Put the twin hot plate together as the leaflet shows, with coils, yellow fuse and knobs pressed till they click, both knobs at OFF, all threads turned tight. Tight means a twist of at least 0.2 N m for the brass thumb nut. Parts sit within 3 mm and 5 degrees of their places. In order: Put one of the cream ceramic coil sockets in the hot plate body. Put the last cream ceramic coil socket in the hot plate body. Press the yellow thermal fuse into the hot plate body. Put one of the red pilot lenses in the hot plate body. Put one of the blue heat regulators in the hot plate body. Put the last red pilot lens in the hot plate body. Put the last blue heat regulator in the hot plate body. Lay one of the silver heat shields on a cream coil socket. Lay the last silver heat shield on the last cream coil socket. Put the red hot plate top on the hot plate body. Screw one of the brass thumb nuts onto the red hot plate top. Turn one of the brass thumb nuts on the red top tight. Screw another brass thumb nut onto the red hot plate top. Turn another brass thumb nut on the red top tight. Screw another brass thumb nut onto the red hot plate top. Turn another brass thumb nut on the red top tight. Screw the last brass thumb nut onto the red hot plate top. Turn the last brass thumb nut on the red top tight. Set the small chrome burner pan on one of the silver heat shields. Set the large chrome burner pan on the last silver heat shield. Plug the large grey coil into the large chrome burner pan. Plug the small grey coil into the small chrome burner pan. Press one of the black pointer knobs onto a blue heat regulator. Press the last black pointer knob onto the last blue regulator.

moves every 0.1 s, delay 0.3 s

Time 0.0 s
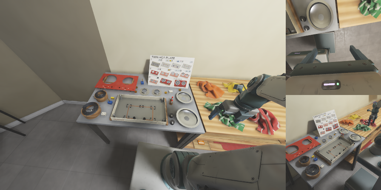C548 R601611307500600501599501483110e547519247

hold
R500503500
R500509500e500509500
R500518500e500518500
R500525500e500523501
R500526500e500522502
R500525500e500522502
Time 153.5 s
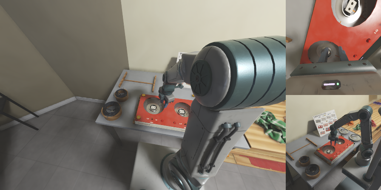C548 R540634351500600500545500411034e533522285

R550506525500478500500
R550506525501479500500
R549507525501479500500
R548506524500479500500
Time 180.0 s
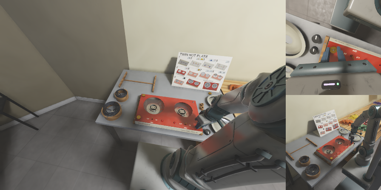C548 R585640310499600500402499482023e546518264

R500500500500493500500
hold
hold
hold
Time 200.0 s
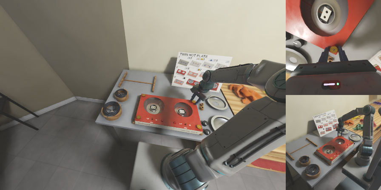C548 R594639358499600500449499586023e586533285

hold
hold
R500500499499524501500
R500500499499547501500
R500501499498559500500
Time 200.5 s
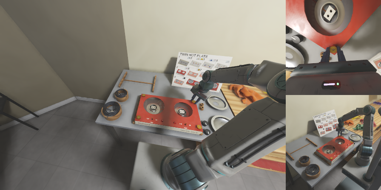C548 R594639358499600501447499585023e586533285

R500501500498560500500
R500501500498561501500e487496507
R500501500498561501500
R500501500497561501500
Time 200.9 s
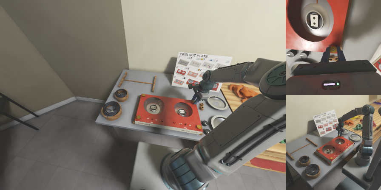C548 R594639358499600501517499598023e580531288

R500501501497560500500
R500501501498560500500
R501501501498560500500
R501501501498561500500
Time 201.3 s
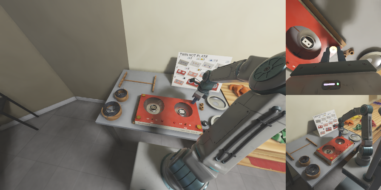C548 R594639358499600501586500551023e574529291

R501501501498561501500e492500506
R502501502499560500500
R502502501499560500500
R502502501499561500500
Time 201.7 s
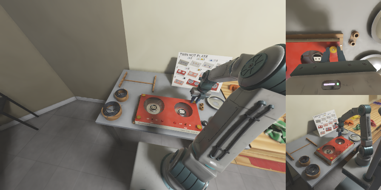C548 R594639358499600500595501468023e569529293

R503502501498561500500
R503502501498560500500
R503502500498560499500
R503502500498561499500e492500505
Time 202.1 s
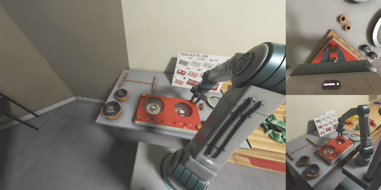C548 R594639358498600501538501408023e564528295

R503502500498561499500
R503502499498561499500
R503502499498559499500
R503502499498550500500
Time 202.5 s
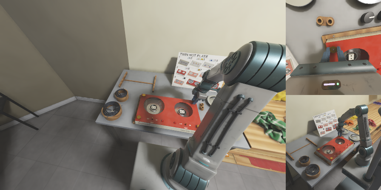C548 R594639359498600501455501411023e561528297

R503502498498539500512
R503501498498523500500
hold
hold
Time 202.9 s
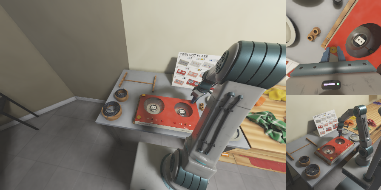C548 R594639359499600502408500462028e557528299

R499500500500495500500
R499501500500476500500
R499500500500454500500
R500500500501442500500
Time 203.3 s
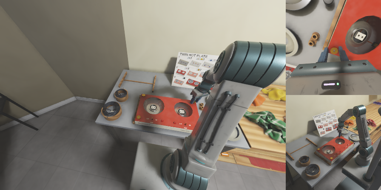C548 R594639358499600501406499467035e556529300

R500500500501440500500
R500500500501440500500
R500499500501440501500e514500493
R500499500501439501500
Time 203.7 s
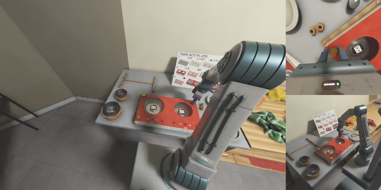C548 R594640358499600500451500413035e560528298

R501500500501439500500
R499500500501440500500
R500500500501440500500
R500500500501440501500
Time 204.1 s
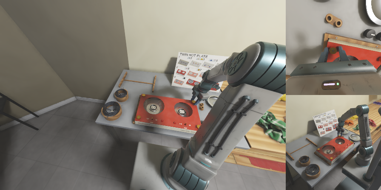C548 R594639358499600500534501406035e564528296

R500500500501439500500
R500500500502440500500
R499500500502440500500
R500500500501440500500
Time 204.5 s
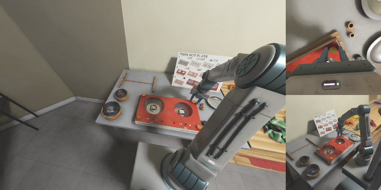C548 R594639358499600500593501464035e569529293

R500500500501439500500
R500499500501439500500
R500499500502440500500e516504492
R500499500502440500500
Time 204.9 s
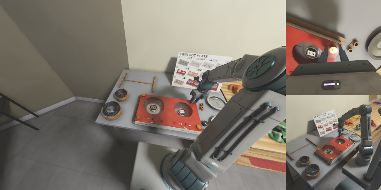C548 R594640358499600500588501547035e573530291

R500500499501440500500
R500500500501440500500
R500500501502441500500
R500499500502449500500
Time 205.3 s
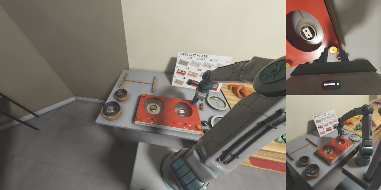C548 R594639358499600500522500597035e580531288

R499499499501461500465
R500500500501478500500
hold
hold
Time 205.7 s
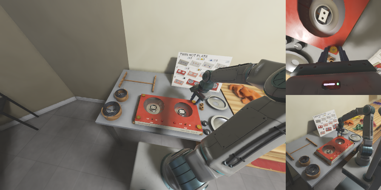C548 R594639358499600500453499588026e585533286

hold
hold
R501501500500524500500
R501501500499547500500
R501501500498560500500
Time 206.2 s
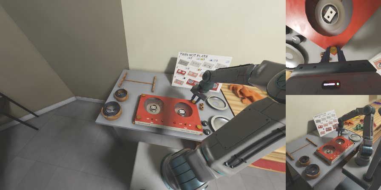C548 R594639358499600500446499584023e586533285

R501501500498561500500e486495507
R501501500498560500500
R501501499498560500500
R501502499497560501500
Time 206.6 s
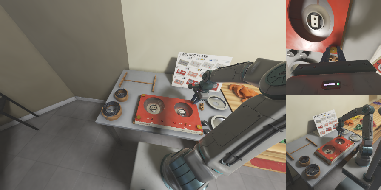C548 R594639358499600501516499599023e580531288

R501502499497560501500
R501502499497559501500
R501502499497559500500
R500502499497560500500
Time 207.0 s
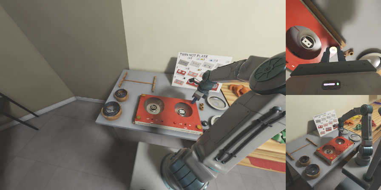C548 R594639358499600501585500553023e574529290

R500502499498560501500
R500502499498560501500
R500502499498559501500e493500505
R500502499498559501500
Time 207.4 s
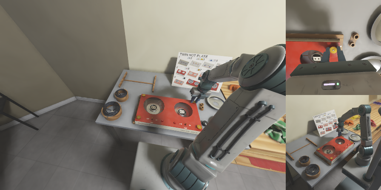C548 R594639358499600501596501472023e569529293

R500502499498559500500
R500502499498560500500
R500502499498560500500
R500502499498560500500
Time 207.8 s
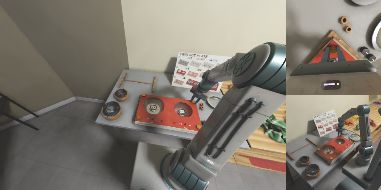C548 R594639358499600501544502410023e565528295

R500502499498557500500
R500502499498546500500
R500502499498533500500
R500502499498526501500e500501503
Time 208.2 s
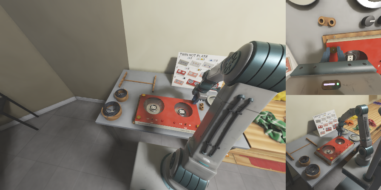C548 R594639358499600502463501407023e560528297

R500502499499524501500
R500502499499524501500
R500502499499524500500
R500502499498524500500
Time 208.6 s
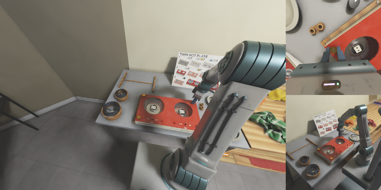C548 R594639358499600501428500431023e559528298

R501502499498524500500
R501502499499524501500
R501502499499523500500
R501502499499518500500
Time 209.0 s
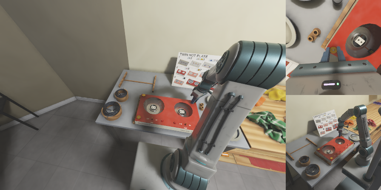C548 R594639358499600501409500459023e557528299

R500500500500497500500
hold
hold
hold
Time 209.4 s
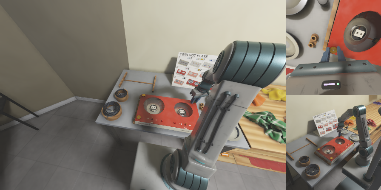C548 R594639358499600501403499476023e556528300

R500500500500499500500
R501500500500499500511
hold
hold
hold
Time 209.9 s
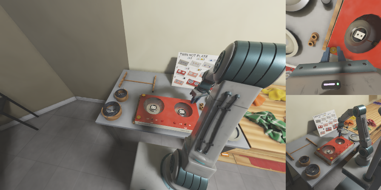C548 R594639358499600501404499472025e556528300

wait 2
R500488500
R503479500500499500500
R519484499500493500500
R537498497500486500496
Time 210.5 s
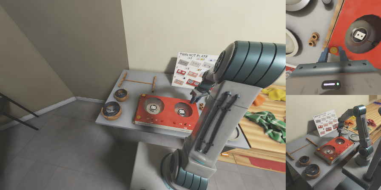C548 R594639358499600501404499471034e556528299

R549508497500482500500
R550511496500481500500
R549513497500481500500
R549514497500482500500
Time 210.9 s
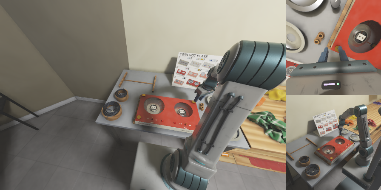C548 R604634357499600501409500459030e561529299

R549514496501482500500
R546515496501482500500
R538515497500485499500
R527514498500490499500
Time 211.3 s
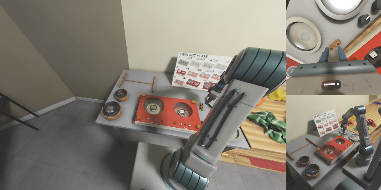C548 R624639356499600500423499437030e573536304

R514508500500495500500
R505503500500498500500
hold
hold
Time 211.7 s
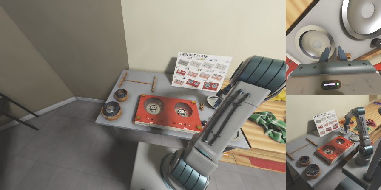C548 R638645355499600500436500423030e582542307

hold
hold
R500508498501500499500
R499516496
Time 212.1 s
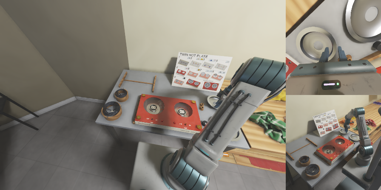C548 R639645355499600500437499423030e582542307

R499515496
R499508498
R500502500
hold
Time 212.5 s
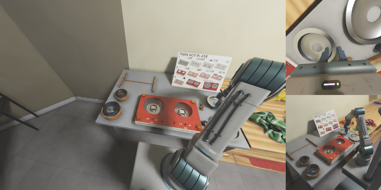C548 R638650354500600501437501423030e583543307

R500500500500500500470
hold
R500500500
hold
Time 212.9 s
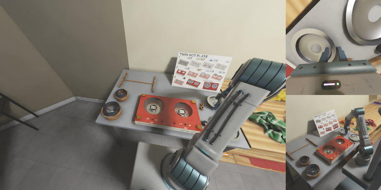C548 R638651354500600501437501423015e583543308

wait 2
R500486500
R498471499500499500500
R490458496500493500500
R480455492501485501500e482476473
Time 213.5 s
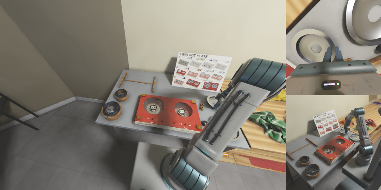C548 R638650354500600501436501423014e582542307

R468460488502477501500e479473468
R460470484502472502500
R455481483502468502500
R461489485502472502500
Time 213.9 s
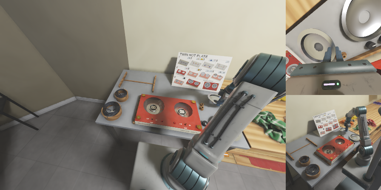C548 R633634351500600502448501415014e575533297

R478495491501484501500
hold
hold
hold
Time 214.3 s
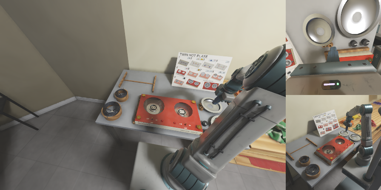C548 R617627345497600504485504401000e567526287

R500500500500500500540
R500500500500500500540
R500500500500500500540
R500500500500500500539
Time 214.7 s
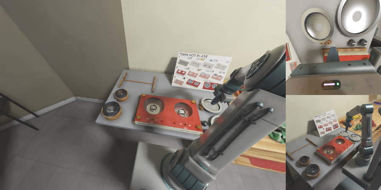C548 R616627345497600504487503401000e567526287

R500500500
hold
hold
hold
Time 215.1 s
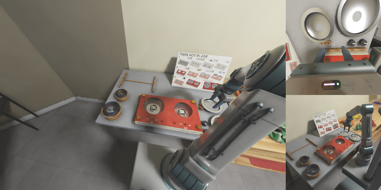C548 R616627345497600504487503401069e567526287

R508509501499508499460
R515519501498517499500
R522531501497524498500
R523535501498525498500
R516535501498519498500
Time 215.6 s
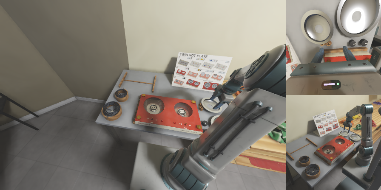C548 R619630345498600503476502403034e569527290

R509530500499511499500
R503517500
R501506500
hold
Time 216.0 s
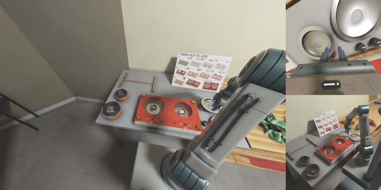C548 R626644346500600500451500413030e575533298

hold
R499509499
R499516499
R499515500
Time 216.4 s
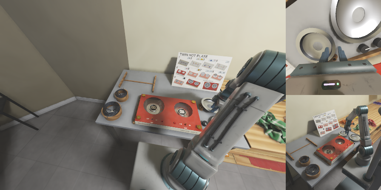C548 R626646346500600500450501413030e575534299

R500507500
R500502500
hold
R500500500500500500470
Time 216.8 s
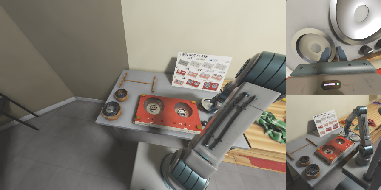C548 R626651346500600500451501413030e577536301

hold
hold
hold
hold
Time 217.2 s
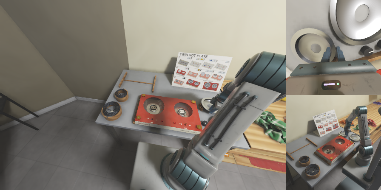C548 R626651346500600501451501413014e577536301

hold
R500485500
R499469500500499500500
R493453498500494500500
R485449496501488500500
R473455492502479501500
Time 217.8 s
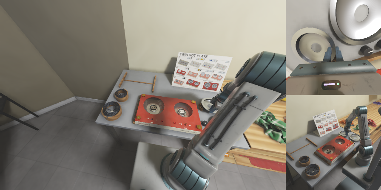C548 R626647346500600501451501413013e574533298

R463467488502471502500
R457481486503466502500
R456491486503465502500
R456498486504466502500
